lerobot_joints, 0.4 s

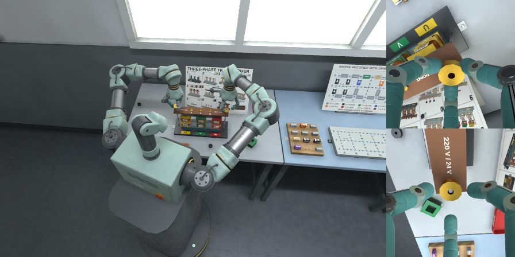R joints 116 26 -110 87 -98 101 -140, 537 -139 225, 0 0 -100, 96 -27 0, 46, tips 0 -31 147, 27 16 147, -27 16 146. L joints 103 34 -87 111 -116 118 147, 441 134 209, -2 0 -100, -33 95 1, 25, tips 0 21 146, 18 -10 145, -18 -10 146. Torso joints 316. Base. Camera -287 -358 1175, 52 28 -81, 43 -90 -3
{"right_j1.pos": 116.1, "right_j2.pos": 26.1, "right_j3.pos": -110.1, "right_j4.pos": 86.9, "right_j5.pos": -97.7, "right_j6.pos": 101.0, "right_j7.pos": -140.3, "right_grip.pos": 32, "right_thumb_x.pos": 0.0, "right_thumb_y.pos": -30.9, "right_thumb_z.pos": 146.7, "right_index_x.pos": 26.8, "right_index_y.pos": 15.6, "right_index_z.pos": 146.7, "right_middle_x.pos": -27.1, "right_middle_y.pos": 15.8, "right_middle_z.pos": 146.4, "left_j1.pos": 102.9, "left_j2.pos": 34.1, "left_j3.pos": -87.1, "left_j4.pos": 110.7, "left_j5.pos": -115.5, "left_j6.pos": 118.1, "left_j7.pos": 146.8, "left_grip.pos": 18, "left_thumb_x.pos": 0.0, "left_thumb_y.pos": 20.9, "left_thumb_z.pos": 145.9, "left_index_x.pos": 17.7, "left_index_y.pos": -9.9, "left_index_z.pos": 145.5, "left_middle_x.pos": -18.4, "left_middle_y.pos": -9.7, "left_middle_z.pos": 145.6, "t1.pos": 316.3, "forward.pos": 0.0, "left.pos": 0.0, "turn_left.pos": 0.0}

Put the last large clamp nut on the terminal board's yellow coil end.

{"right_j1.pos": 116.1, "right_j2.pos": 26.1, "right_j3.pos": -110.1, "right_j4.pos": 86.9, "right_j5.pos": -97.7, "right_j6.pos": 101.0, "right_j7.pos": -140.3, "right_grip.pos": 33, "right_thumb_x.pos": 0.0, "right_thumb_y.pos": -31.4, "right_thumb_z.pos": 146.7, "right_index_x.pos": 26.9, "right_index_y.pos": 15.5, "right_index_z.pos": 146.6, "right_middle_x.pos": -27.2, "right_middle_y.pos": 16.0, "right_middle_z.pos": 146.3, "left_j1.pos": 102.4, "left_j2.pos": 34.2, "left_j3.pos": -87.2, "left_j4.pos": 111.0, "left_j5.pos": -115.9, "left_j6.pos": 117.6, "left_j7.pos": 147.1, "left_grip.pos": 7, "left_thumb_x.pos": 0.0, "left_thumb_y.pos": 10.9, "left_thumb_z.pos": 140.9, "left_index_x.pos": 6.9, "left_index_y.pos": -2.1, "left_index_z.pos": 139.7, "left_middle_x.pos": -7.0, "left_middle_y.pos": -1.3, "left_middle_z.pos": 139.6, "t1.pos": 316.3, "forward.pos": 0.0, "left.pos": 0.0, "turn_left.pos": 0.0}
